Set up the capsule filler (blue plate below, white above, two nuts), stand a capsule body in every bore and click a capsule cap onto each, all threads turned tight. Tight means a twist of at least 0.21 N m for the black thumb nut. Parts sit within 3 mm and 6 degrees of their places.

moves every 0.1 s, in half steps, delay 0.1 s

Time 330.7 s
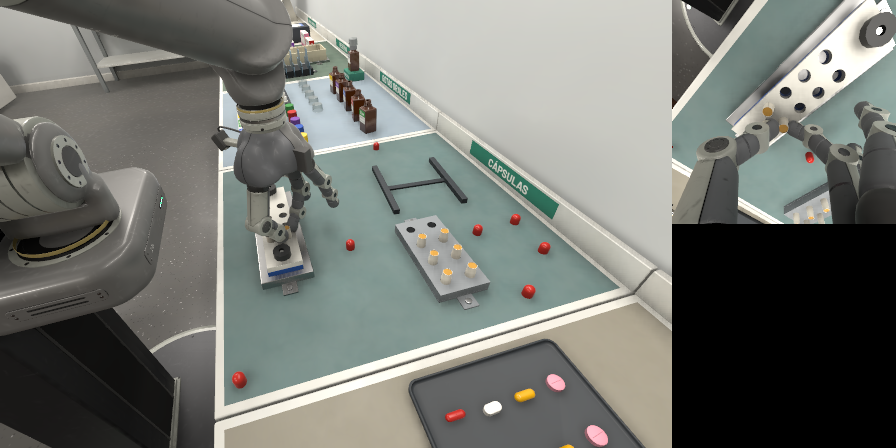C541 R474586350500600500550500586007t500483675i530595677m500513677r470598675e421480276

hold
Rt500506498m500491497r500499500
Rt500503499m500496499
R500498500t500499500m500501500r500501500
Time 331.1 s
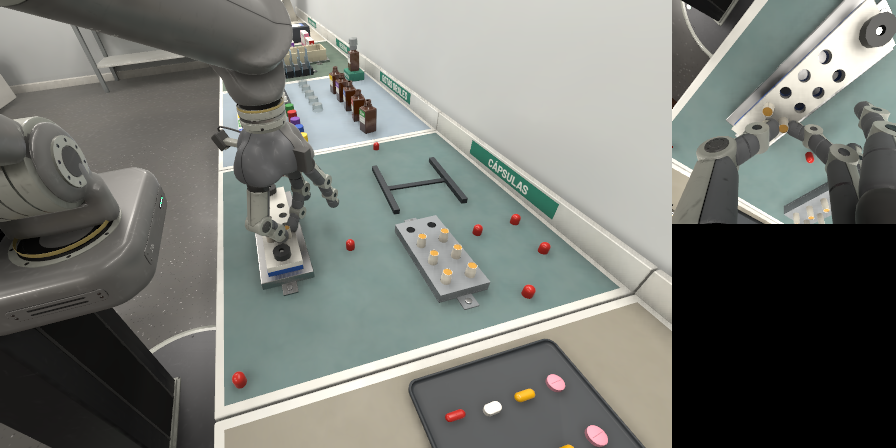C541 R474586350500600500550500586007t500483675i530595677m500513677r470597676e421480276

Rt500498500m500502500r500501500
R500494500t500496500m500503499
R503488499t500496500m500503500
R514476500i500502499m500504500r500501499
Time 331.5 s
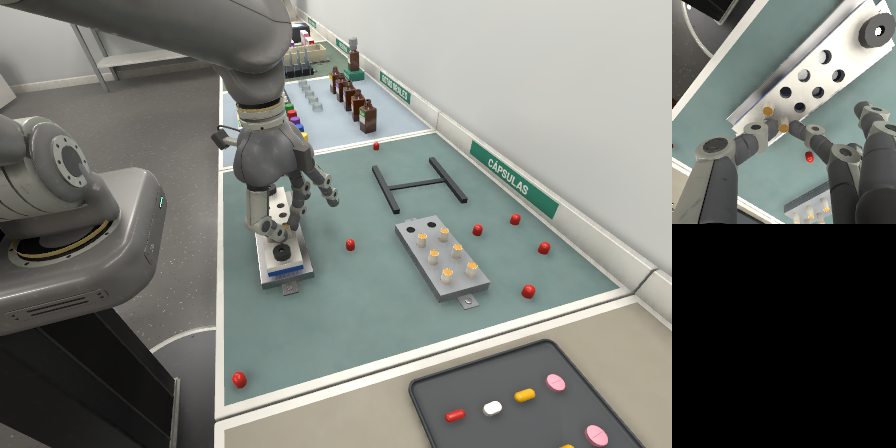C541 R474586350500600500550500586012t500481675i530595677m500516678r470598675e420480276

R533470501i500516491m500504500r500513492
R566480498t500498500i500519489r500520487
R595494498i500519488m500502500r500520487
R607500499i500515489m500502501r500514489e569512522
